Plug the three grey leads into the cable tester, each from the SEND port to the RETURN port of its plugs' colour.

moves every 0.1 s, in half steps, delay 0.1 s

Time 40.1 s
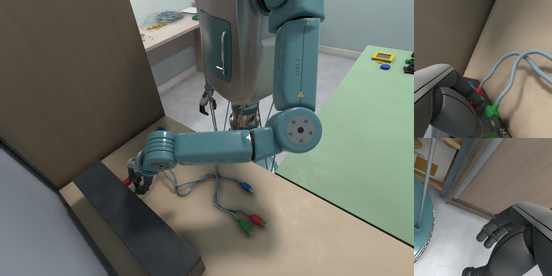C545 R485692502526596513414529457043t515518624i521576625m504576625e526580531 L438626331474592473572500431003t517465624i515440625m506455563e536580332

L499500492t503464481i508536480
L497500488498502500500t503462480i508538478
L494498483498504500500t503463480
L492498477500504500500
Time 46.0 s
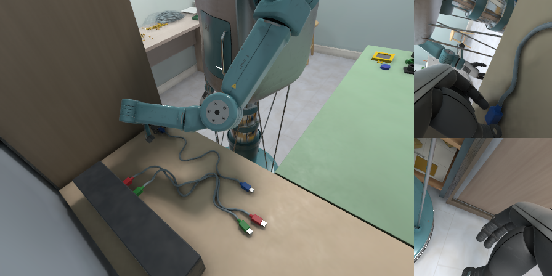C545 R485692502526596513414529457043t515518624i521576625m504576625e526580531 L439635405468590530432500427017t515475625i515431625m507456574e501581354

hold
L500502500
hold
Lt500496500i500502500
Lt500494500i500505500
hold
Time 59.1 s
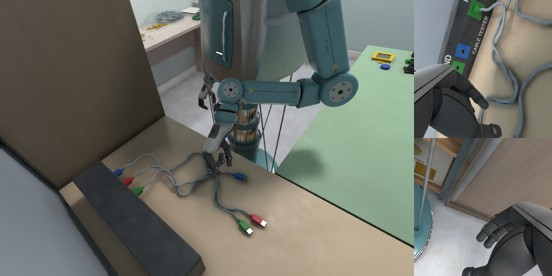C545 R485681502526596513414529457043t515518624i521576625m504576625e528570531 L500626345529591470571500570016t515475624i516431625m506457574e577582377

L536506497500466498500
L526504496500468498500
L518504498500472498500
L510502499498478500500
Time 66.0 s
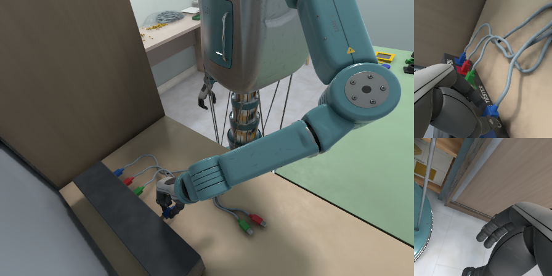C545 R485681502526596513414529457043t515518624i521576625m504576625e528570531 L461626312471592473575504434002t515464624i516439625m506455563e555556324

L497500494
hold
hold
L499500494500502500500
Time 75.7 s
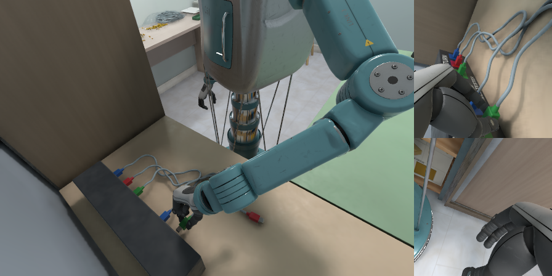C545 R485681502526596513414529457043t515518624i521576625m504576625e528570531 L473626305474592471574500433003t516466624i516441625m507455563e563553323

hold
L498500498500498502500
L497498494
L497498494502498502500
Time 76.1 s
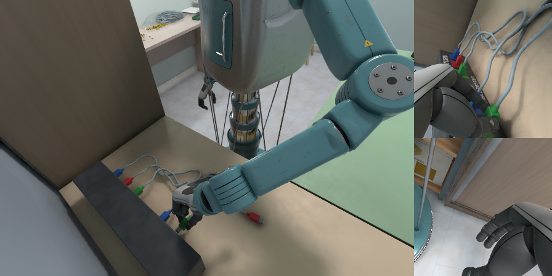C545 R485681502526596513414529457043t515518624i521576625m504576625e528570531 L472626305473592471574501433003t516466624i516441625m507455563e563553323

L497500494
L497500494500500500500
L495500493
L495500493
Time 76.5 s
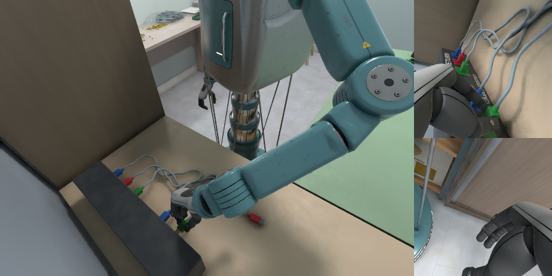C545 R485681502526596513414529457043t515518624i521576625m504576625e528570531 L472626303473592471575501433003t516466624i516441625m507455563e562554324

L495500493
hold
L498500496
hold
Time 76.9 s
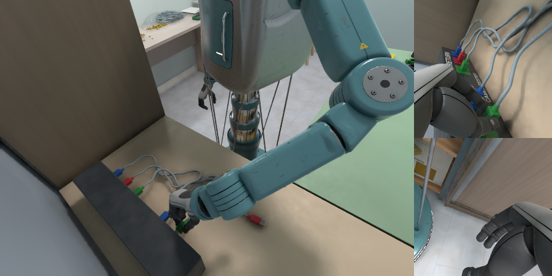C545 R485681502526596513414529457043t515518624i521576625m504576625e528570531 L471626303473592471575501433003t517466624i516441625m507455563e561554324

hold
L499498492
L499498488500502500500
L496500482498504500500
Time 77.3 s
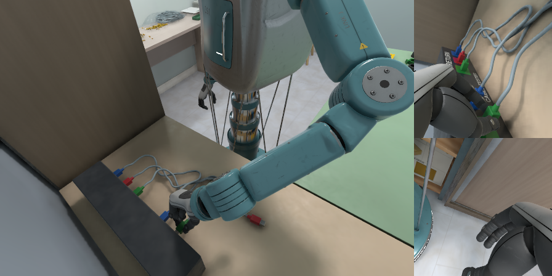C545 R485681503526596513414529457043t515518624i521576625m504576625e528570531 L471626303473592472574501433003t517466624i516441625m507455563e560555324

L492500475498504500500t504462479
L492500473498504500500
L493498469498504502500
L489498467498504502500
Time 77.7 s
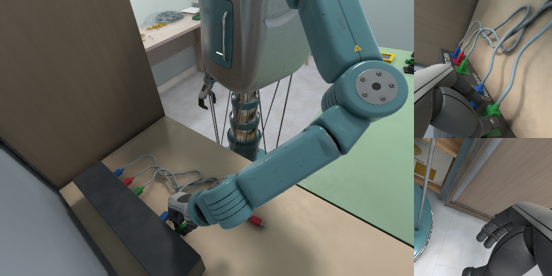C545 R486681503526596513414529457043t515518624i521576625m504576625e528570531 L470626301472592473571501430002t518465624i516440625m507455563e558556324

L489498465
hold
L496498478
L497500488496492502500
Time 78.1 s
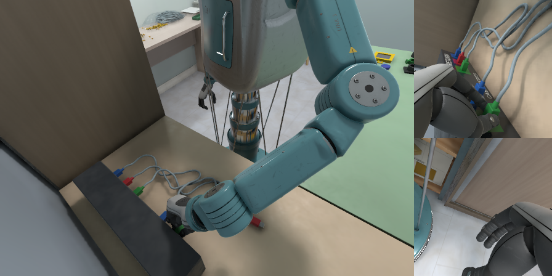C545 R486681503526596513414529457043t515518624i521576625m504576625e528570531 L469626300471592475569502428001t519463623i516438626m507455563e555557324

L498500498496488502500
L500500504496488502500
L499500506498490500500
L499498506500494500500
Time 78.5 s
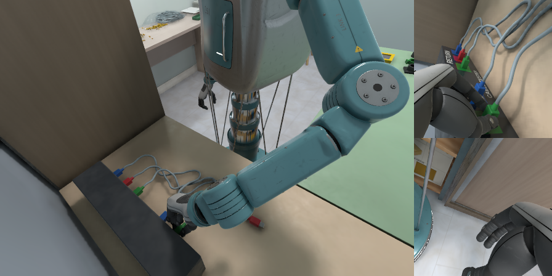C545 R485681502526596513414529457043t515518624i521576625m504576625e528570531 L470626300472592471573501432002t517464623i516439626m507455563e558556324

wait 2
Lt504470486i506531485
Lt501489497i502511497
L500498504498500502500t500501500i500499500
L502498502498498502500i500498500
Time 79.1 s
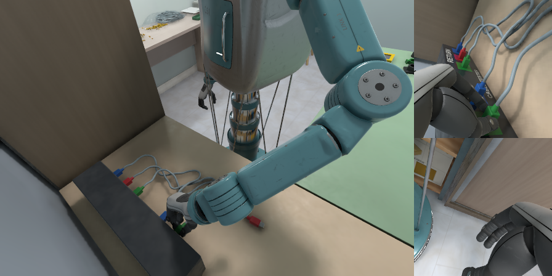C545 R485681502526596513414529457043t515518624i521576625m504576625e528570531 L470626301472592471575501433003t516466624i516440626m507455562e559555324

L506490505500494500500t500500499i499498500
L511478507500488498500t501501499i500498500
L519466512500478498500t500505500i500495500m500500502
L525462514500470498500t500508500i500493499
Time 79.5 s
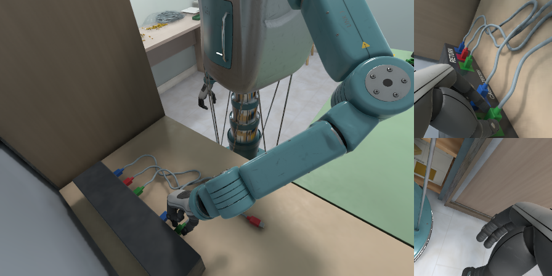C545 R485681502526596513414529457043t515518624i521576625m504576625e528570531 L471623302475591468579501439007t516468623i515437626m507455563e564550322

L529466515500466500500t499506501i499495500m500501507
L531472515500464500500m500500506
L533478515502464500500m499500506
L535482513500462502500i500501500m499500502
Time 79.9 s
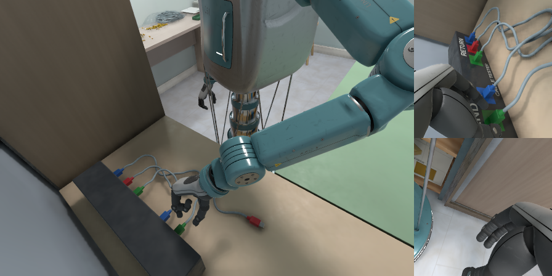C545 R485681502526596513414529457043t515518624i521576625m504576625e528570531 L477616305483591463590500457017t516475624i515430626m507456568e570542320

L539488510500462502500m500500502
L539490508500462500500m500500502
L542496506500462500500
L544500506498462500500m500500502
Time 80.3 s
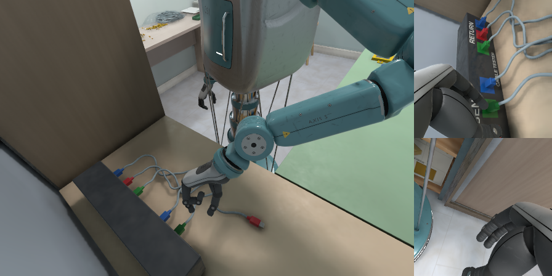C545 R485681502526596513414529457043t515518624i521576625m504576625e528570531 L485613307492591460599501483017t515475624i515431626m506456571e579540324

L546502504498464500500e536532542
L546506504498464500500
L544510504498464500500m500501501
L542512504498462498500
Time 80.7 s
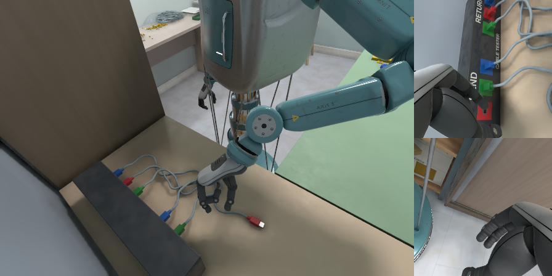C545 R485681502526596513414529457043t515518624i521576625m504576625e528569531 L495614308503591459599501510017t515475624i515431626m506456573e587547333

L542514502500462498500
L540516502500464500500
L538518502498464500500
L536520501498464498500
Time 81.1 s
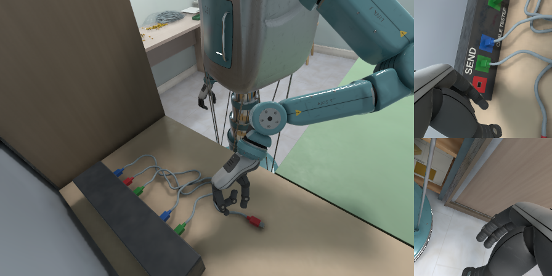C545 R485681502526596513414529457043t515518624i521576625m504576625e528570531 L505616309515591461593501537016t515475624i515431626m506457574e591557344

L530522501500464498500
L526522500500464498500
L522522500498464500500
L520524498498464500500
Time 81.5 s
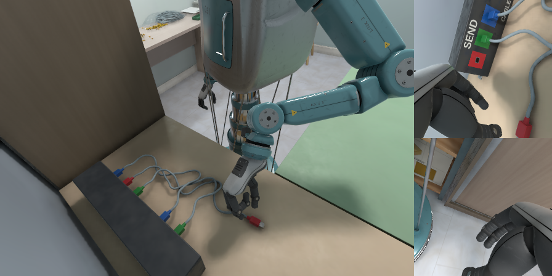C545 R485681502526596513414529457043t515518624i521576625m504576625e528570531 L513621309527590467577500563016t515475624i515431626m506457574e589567355

L514524497500466498500e474534524
L510522499500468498500e470530517
L506516499500474498500
L502510502500484500500
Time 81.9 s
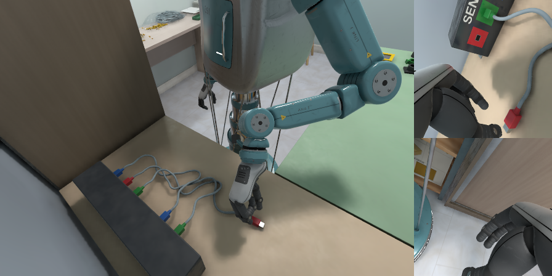C545 R485681502526596513414529457043t515518624i521576625m504576625e528570531 L516626309534590474561500579016t515475624i515431626m506457574e585573359

L500506502500492500500
L500502500
hold
hold
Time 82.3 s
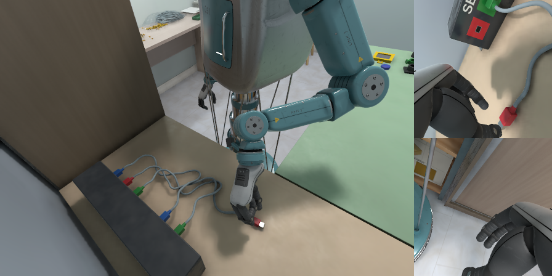C545 R485681502526596513414529457043t515518624i521576625m504576625e528570531 L516627309536590477555500584016t515475624i515431626m506457574e582575361

hold
L500510498
L500522498
L500532500
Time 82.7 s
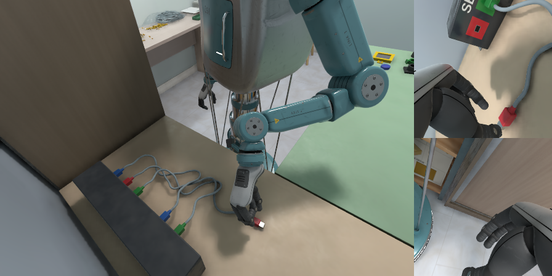C545 R485681502526596513414529457043t515518624i521576625m504576625e528570531 L516630309536590476555500584016t515475624i515431626m506457574e582576361

L500534500
L500530500
L500522500
hold
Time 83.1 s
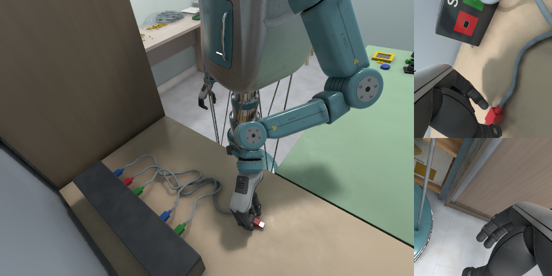C545 R485681502526596513414529457043t515518624i521576625m504576625e528570531 L516636309537590476555500584016t515475624i515431626m506457574e581577363

hold
L500500500
hold
Lt500497500i500504500
L500500500498500500500t499495500i500506500
Li500506500
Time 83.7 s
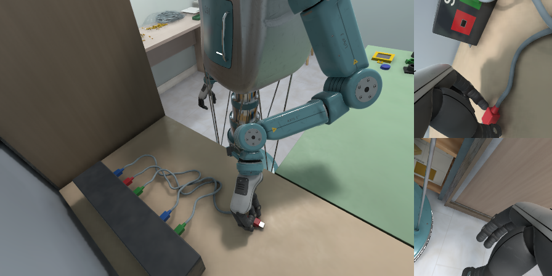C545 R485681502526596513414529457043t515518624i521576625m504576625e528570531 L516636309536590476555500584014t515474624i515433626m506457574e581577363

Lt500495500i501507500
L500500500500500498500t500496500i501507500
Lt500495500i501507500
Lt501493498i501508497
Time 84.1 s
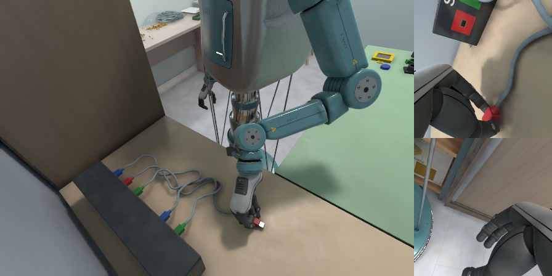C545 R485681502526596513414529457043t515518624i521576625m504576625e528570531 L516636309537590476555500584006t515469625i516440626m506457574e580577363

L500494500500504500500t503478492i504523490m500500498
L498488500502510500500t504464482i507535480m500500497
L496480500508520503500t505460479i508537477m500500497
L494476497512528503500t505460479i508539476m500500497
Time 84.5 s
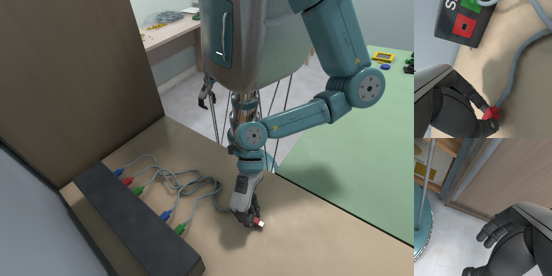C545 R485681502526596513414529457043t515518624i521576625m504576625e528570531 L516634309536590475559499581002t515467624i516442626m506457572e582576362

L490476497514532501500m500500497
L486478497514532499500m500500497
L484482497516532498500m500500497
L482486494516532496500
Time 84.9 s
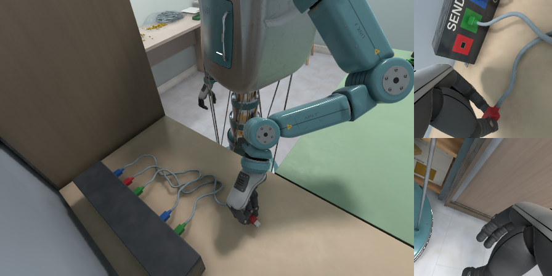C545 R485681502526596513414529457043t515518624i521576625m504576625e528570531 L514630308530593477576492564002t514466624i516442626m507457568e587568354

L480488494518530496500t506461479m500500497
L478488494518530496500e490454439
L476490494514532495500m500500497
L475492492513532493500
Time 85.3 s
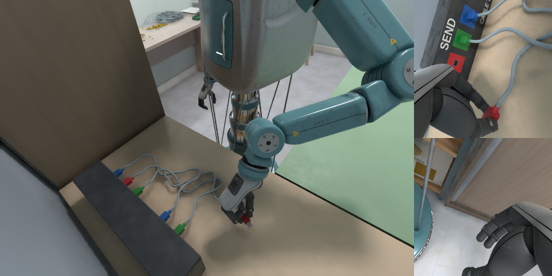C545 R485681502526596513414529457043t515518624i521576625m504576625e528570531 L509627307528594482588482543002t515466624i516442626m507456565e586559341

L473492491511532495500
L471494491508534497500m500499499
L471496493506536499500
L471496493502536500500
